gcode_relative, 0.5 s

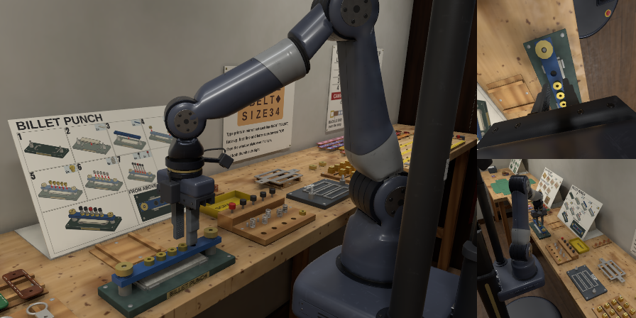R 298 330 78, 0 0 -100, -100 -1 0, 27. Base. Camera -239 779 413, 65 -72 -26, -74 -68 3

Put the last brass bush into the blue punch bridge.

G91 G1 X-4.2 Y-108.1 Z7.3
